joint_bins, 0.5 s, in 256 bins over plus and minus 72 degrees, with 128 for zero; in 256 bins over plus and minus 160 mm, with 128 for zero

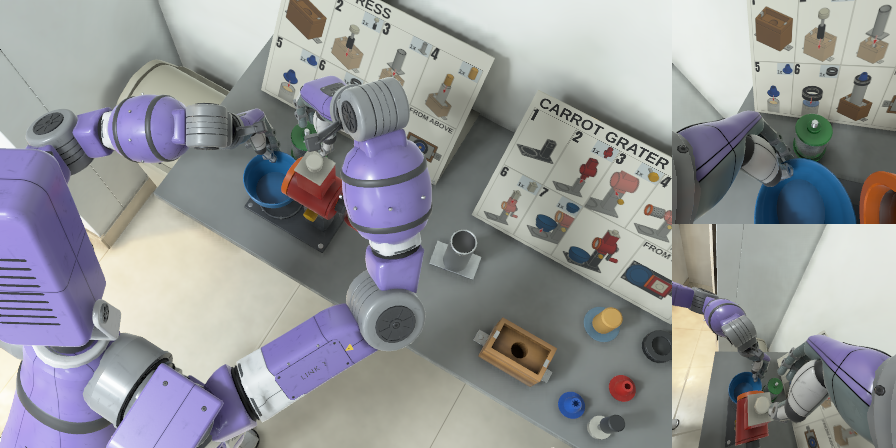R joints 115 34 -46 80 97 -103 -1, 502 -122 359, -16 5 -99, 56 83 -5, 43, tips 15 18 125, 24 75 125, 6 75 125, -10 40 66. L joints 85 26 -61 103 46 -94 104, 534 10 89, -5 -47 -88, -82 -49 30, 0, tips 15 -38 124, 24 -51 125, 5 -51 125, -10 -42 57. Torso joints 467. Base. Camera 85 -427 1369, 29 19 -94, 52 -85 -1

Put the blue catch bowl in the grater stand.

128 128 128 128 128 128 128 113 128 128 128 128 128 128 128 128 128 128 128 128 128 125 125 124 126 130 127 0 128 128 128 128 128 128 128 128 128 128 128 128 128 128 128 128
